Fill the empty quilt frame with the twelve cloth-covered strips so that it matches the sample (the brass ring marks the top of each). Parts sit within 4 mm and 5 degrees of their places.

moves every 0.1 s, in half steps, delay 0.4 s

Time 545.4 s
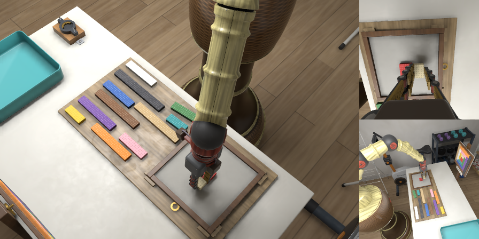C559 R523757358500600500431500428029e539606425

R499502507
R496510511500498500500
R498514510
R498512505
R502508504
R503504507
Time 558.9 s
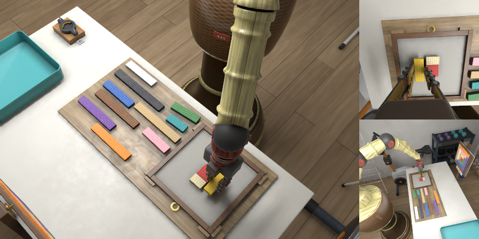C559 R535757357500600500428500569029e546607424

R495500509
R494498507
R495498504
R497498503500500500510
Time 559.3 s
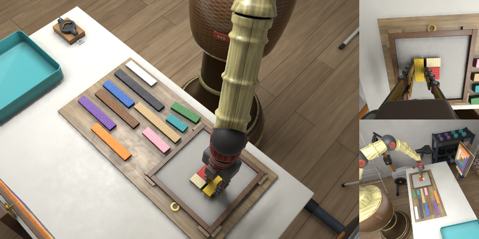C559 R535761357500600500428500569029e546609423

R499498503
hold
hold
hold
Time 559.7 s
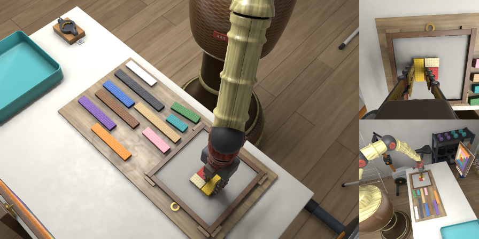C559 R534761358500600500428500569029e545609423

hold
hold
hold
R499488503
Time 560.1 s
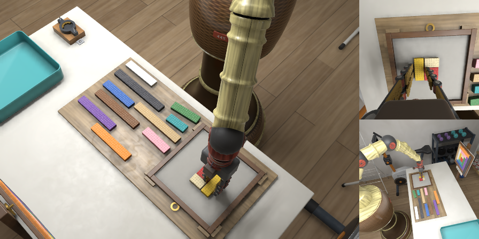C559 R534761358500600500428500569039e545609423

R499478503500498500500
R497470508498492501500
R494466516500486500496
R490470526500476500500
R484474533500468500500
R482482543500464500500
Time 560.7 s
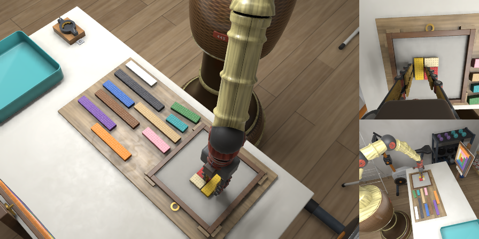C559 R534759358500600500427500569039e545607424

R482484543500462500500
R483486545500462500500
R481488546503462501500
R479490546503462501500
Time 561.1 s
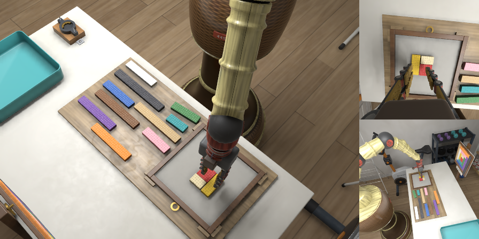C559 R531754363500600500416500554037e544600428

R481492546500462500500
R480494548500462500500
R479494546500462500500
R481496546500462500500
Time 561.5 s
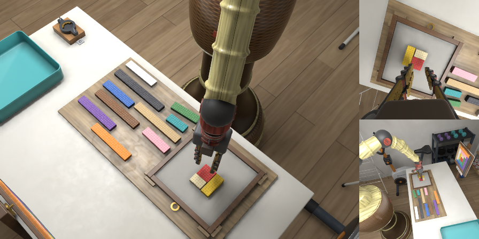C559 R528752372500600500404500528035e541595432

R481498546501462502500
R480500548503462501500
R481500546500462500500
R479502546500462500500
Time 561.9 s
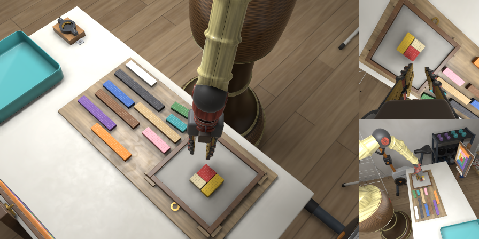C559 R523751382500600500400500500035e538592436

R479504546500462500500
R481506546501462502500
R481506546501462502500
R482508543500462500500
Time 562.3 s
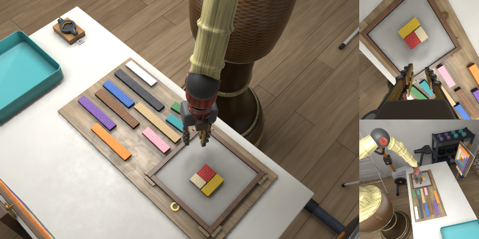C559 R520752391500600500404500473035e535590440

R481510541500464500500
R484512538500468500500
R488510532501472502500
R489508525501478502500
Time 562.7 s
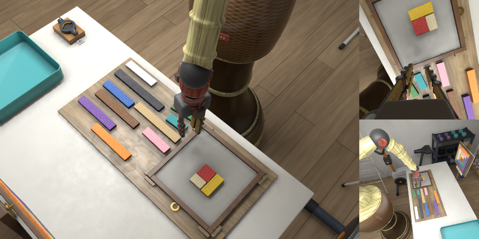C559 R515753400500600500415500447035e531589443

R492506521500484500500
R494504516500490500500
R496502511500494500500
R498498505500496500500
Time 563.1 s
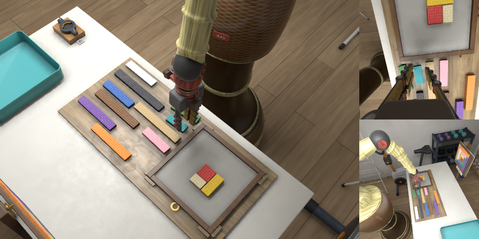C559 R512756407500600500429500429035e529590444

hold
hold
hold
hold
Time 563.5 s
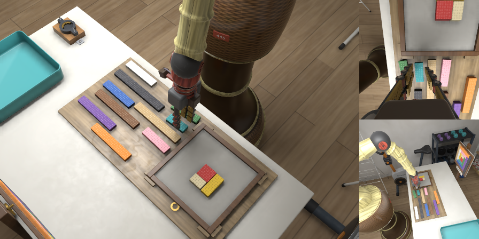C559 R511758409500600500435500424035e528590445

hold
R499498503
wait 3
R495498509
R489502514
R486516517
R489528514
R495526509
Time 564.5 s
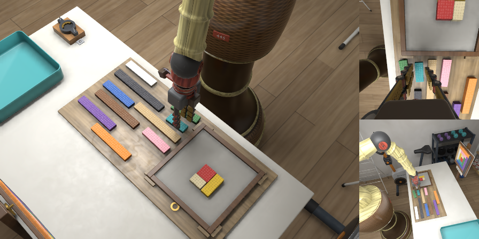C559 R511758409500600500435500424035e527590445

R499516503
hold
R502500504
R502496505
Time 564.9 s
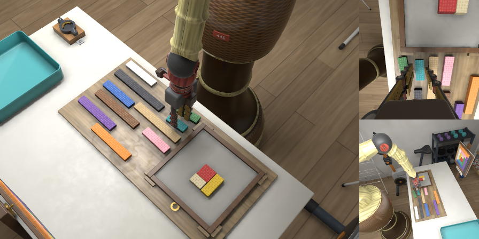C559 R509762412500600500435500424035e525594444

hold
hold
hold
R498498501
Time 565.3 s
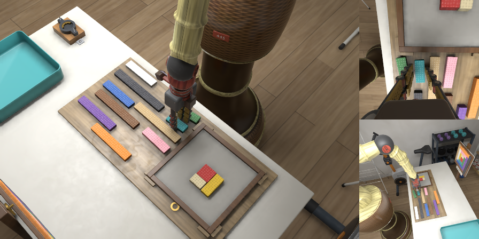C559 R509764412500600500435500424035e525595443

R496498500
R496500500
R498500501
hold
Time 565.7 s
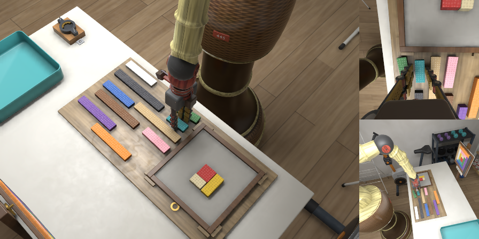C559 R509764412500600500435500424035e525595443

hold
R502498504500500500488
hold
R499498503
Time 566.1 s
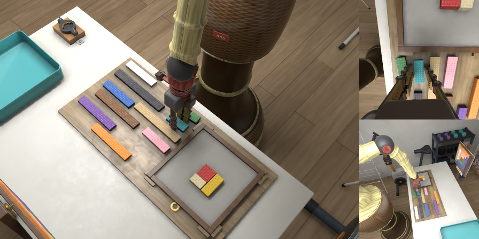C559 R509764412500600500435500424035e524596443

hold
R499496503
hold
hold
hold
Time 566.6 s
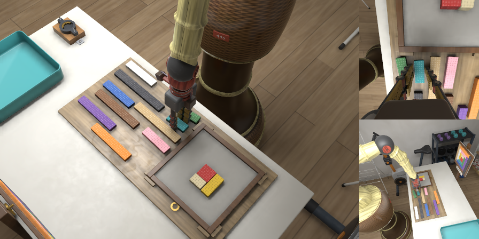C559 R509765412500600500435500424030e524596443

R499496503500500500492
hold
hold
hold
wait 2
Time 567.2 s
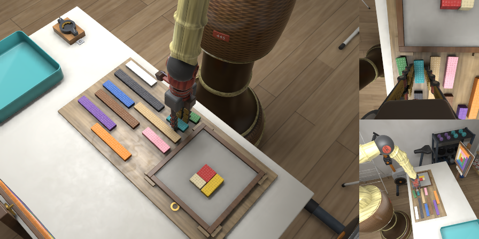C559 R509764412500600500435500424029e524596443

R501490502
R501480502
R500462500
R505450496
R522446475
R540452452500502500500
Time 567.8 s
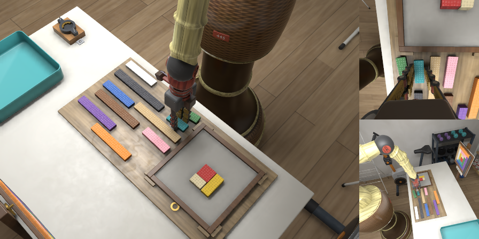C559 R509763412500600500435500424029e525594444

R554462430500504500500
R563476424
R565486423499502498500
R565494423499504498500
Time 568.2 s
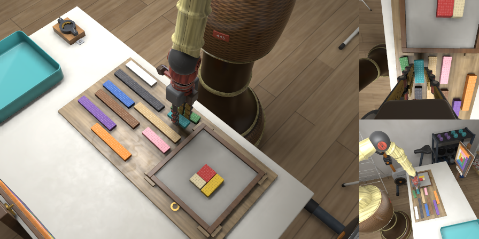C559 R512754408500600500435500424029e530587445

R559502426
R557508431499502498500
R548512441497502499500
R542516451497502499500
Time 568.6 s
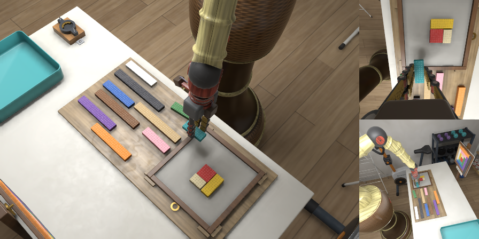C559 R525750392499600501433500426029e540588439

R531516462497502499500
R523514472
R514508483
R508506492
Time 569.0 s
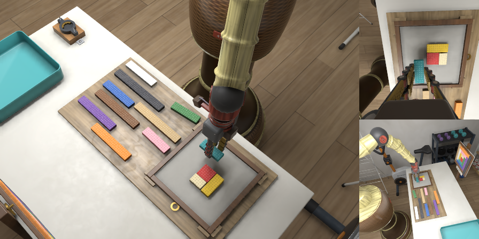C559 R535752379499600501432500427029e546593434

R503500497
hold
hold
hold
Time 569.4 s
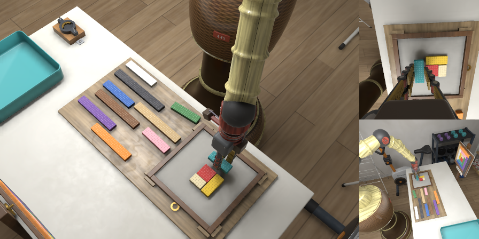C559 R541756372500600500431500428029e549598429

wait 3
R497504503
R495512504
R498516505
R499514503
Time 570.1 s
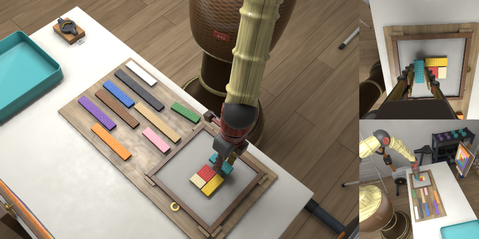C559 R541756371500600500431500428029e550599429

R497508499
R494504496
R494500496
R496500500
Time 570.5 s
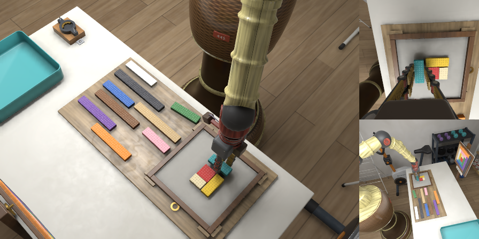C559 R541760372500600500431500428029e549601428

R496500502
R497500503500502500510
R499498503
hold
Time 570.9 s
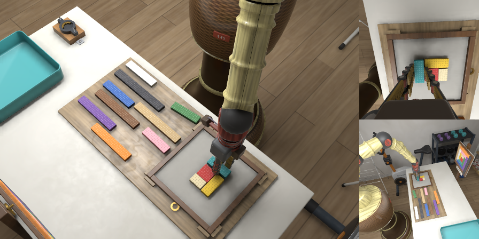C559 R540761371500600500431500428029e549603427

hold
hold
hold
hold
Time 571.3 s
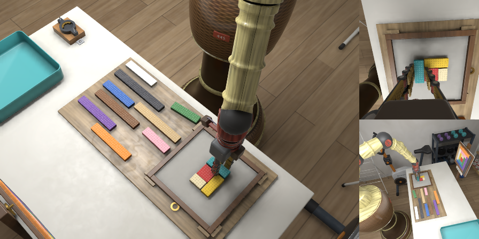C559 R540761371500600500430500428033e548603427

hold
R499490503
R498480505
R493466514500498500500
R489458529500496500500
R477458552500496500500
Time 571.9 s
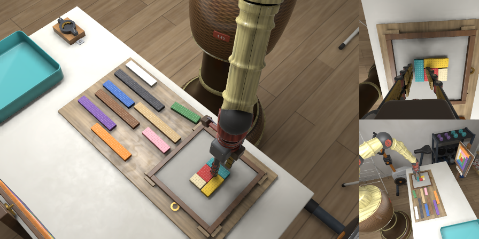C559 R540761371500600500430500428039e549603427

R465466574500494500500
R456476589500494500500
R454486595500494500500
R453494597502492499500
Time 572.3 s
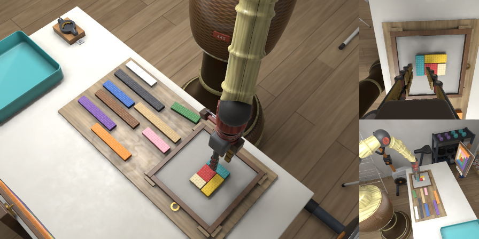C559 R537754376500600500432500427039e547595432

R455498596502492499500
R456504594502494499500
R458510588501494502500
R464516577501494502500
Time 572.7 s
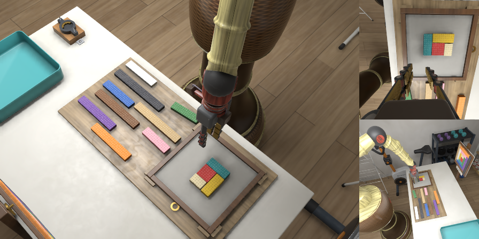C559 R528751395500600499436500423039e540587441

R470516566501494502500
R477516552
R481514541500496500500
R488510527
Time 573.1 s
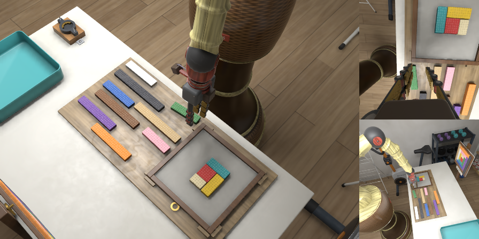C559 R520753413500600499439500421039e533585447

R492506517
hold
hold
R499496503
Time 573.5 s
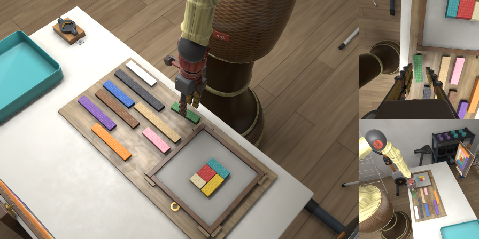C559 R516757422500600499442500419039e528587449

hold
Re495504485
hold
hold
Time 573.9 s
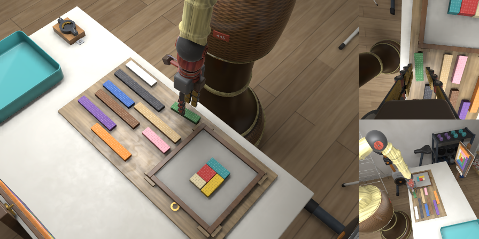C559 R515757422500600500442500419039e528587449

hold
hold
R501504502
R501514502
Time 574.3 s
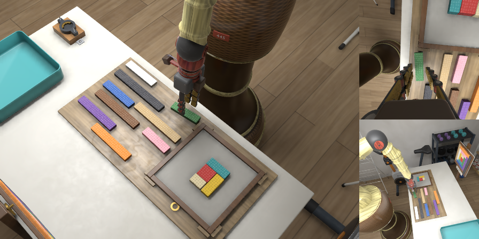C559 R515757422500600500442500419039e528587449

R499524503
R499528503
R499522503
R499514503500500500500
hold
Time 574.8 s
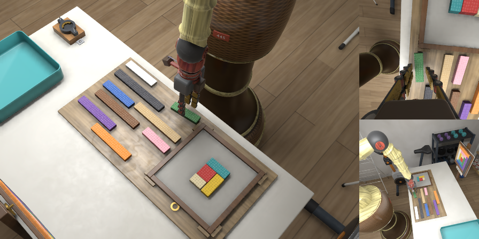C559 R515760422500600500442500419039e527590447

hold
R501496502500500500484
hold
hold
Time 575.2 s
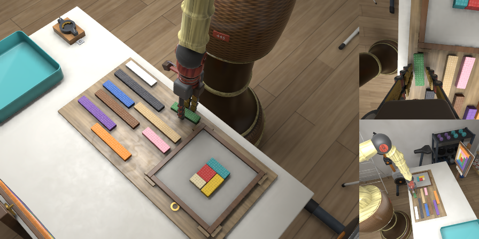C559 R515764422500600500442500419039e526593445

hold
hold
hold
hold
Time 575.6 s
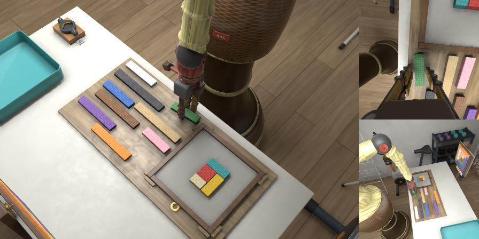C559 R515764422500600500442500419038e526593445

hold
R499498503500500500492
hold
hold
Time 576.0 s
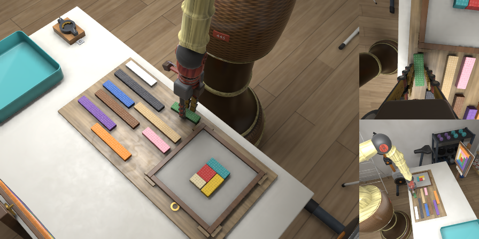C559 R515764422500600500442500419029e526593445

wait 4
R499488503
R499478503
R500464500498504501500
R502456499500508500500
R502458490500518500500
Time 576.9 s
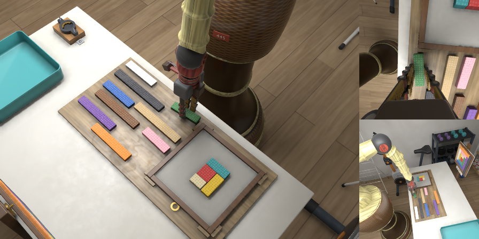C559 R515764422500600500442500419029e526593446

R503466481500530500500
R503474472500536500500
R503478466500538500500
R504482465499538498500
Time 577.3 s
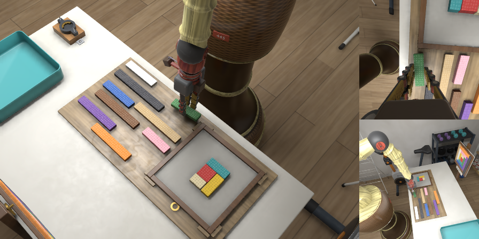C559 R515757422500600500438500421029e528586449

R504484465499538498500
R504486463499538498500
R504490463500538500500
R504492463500536500500
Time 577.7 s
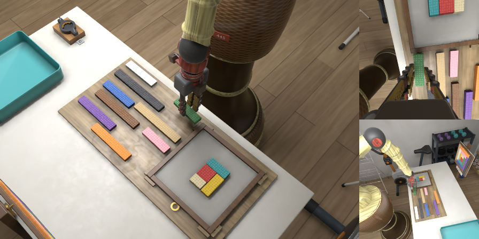C559 R516752415499600500420500440029e531584448

R505492463499536498500
R505494463497538499500
R504496463498538501500
R504496463500538500500
